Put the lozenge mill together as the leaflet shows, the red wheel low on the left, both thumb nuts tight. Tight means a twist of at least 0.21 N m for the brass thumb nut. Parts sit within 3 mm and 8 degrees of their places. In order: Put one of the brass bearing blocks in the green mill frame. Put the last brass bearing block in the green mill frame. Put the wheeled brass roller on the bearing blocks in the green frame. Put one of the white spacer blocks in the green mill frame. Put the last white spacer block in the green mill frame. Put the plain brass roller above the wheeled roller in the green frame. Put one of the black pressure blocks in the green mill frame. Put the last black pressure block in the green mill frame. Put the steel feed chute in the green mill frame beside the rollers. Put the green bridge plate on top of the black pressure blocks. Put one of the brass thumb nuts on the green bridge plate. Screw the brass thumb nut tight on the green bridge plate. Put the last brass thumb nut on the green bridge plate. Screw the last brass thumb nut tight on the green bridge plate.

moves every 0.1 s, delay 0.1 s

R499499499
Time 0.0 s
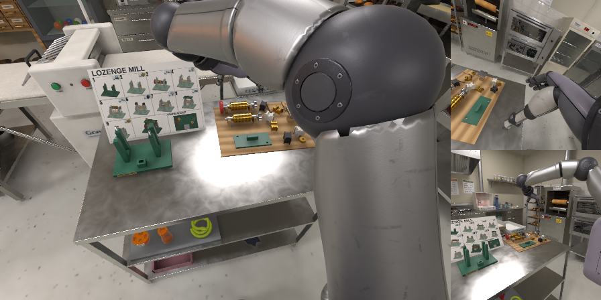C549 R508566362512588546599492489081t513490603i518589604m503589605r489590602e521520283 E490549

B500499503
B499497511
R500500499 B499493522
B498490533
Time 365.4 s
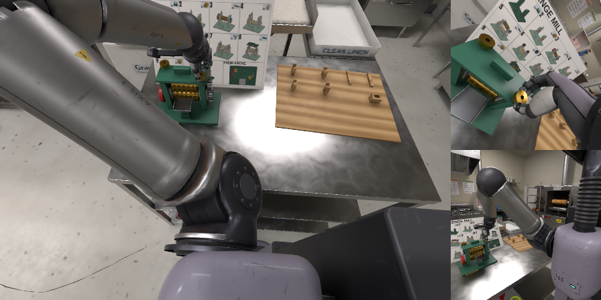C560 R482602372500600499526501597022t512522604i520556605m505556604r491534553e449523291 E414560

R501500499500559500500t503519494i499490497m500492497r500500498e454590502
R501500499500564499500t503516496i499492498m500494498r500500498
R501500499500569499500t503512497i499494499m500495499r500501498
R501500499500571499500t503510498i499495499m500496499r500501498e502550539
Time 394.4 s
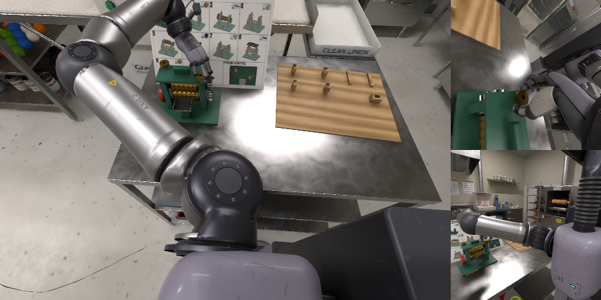C560 R482603373500600500563500422032t512517604i520562605m505562605r491536548e445557318 E414560

R500499499500488500500m500501500r500499505
R500499499500467500500t501499500r500499504
R500499499500447500500
R499498498500436500500
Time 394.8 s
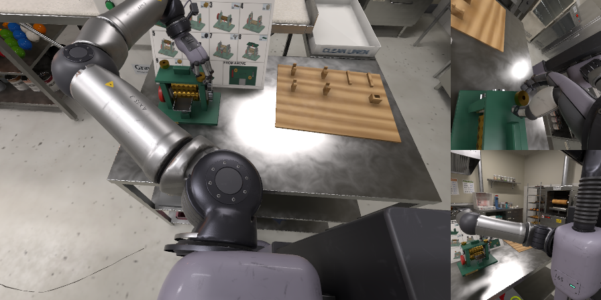C560 R482603373500600500572500431036t512515604i520564605m505564605r492534554e443556315 E414560

R500498498501431500500r500500501
R500498499501430499500
R500499499501430499500
R500498499501430499500
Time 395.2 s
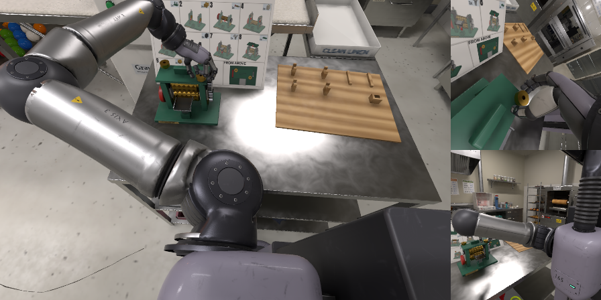C560 R482603373499600500600501499037t513515604i520564605m505564605r492533555e436550300 E414560

R501498498501430499500
R501498498501431499500e554420489
R501498498501434500500e579417503
R501498499501438500500
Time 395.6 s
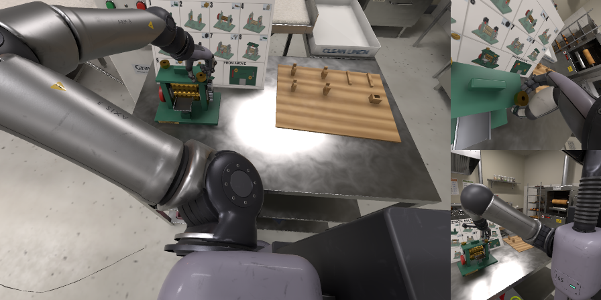C560 R482603373499600499569501572037t513515604i520564605m505564605r492534555e444530290 E414560

R500498499502442500500
R499499499502456500500e598464518
R499500498501470500500e561485511
R499500497500482499500e521497505
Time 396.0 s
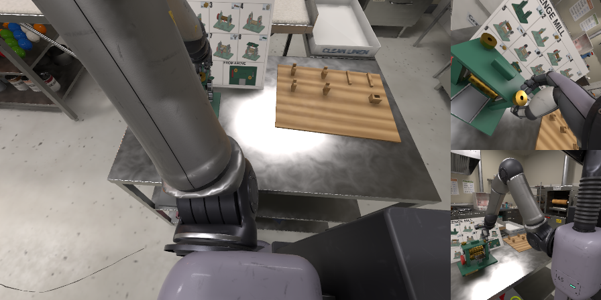C560 R481603373499600499510501599037t513515604i520564605m505564605r492534555e478508295 E414560

R498499498500485499500e503500503
R499498500501486500500e501500503
R499498501502487500500e505500504
R500499501501487500500
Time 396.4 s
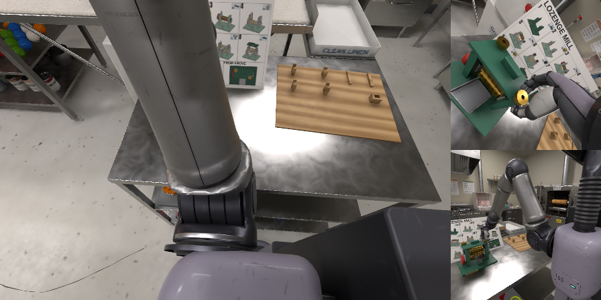C560 R482603372500600499490501600037t513515604i520564605m505564605r492534555e483507297 E414560

R500499500501488500500e504501504
R499499499500488500500
R500499499500488500500e500502504
R500499499500487500500e499502505
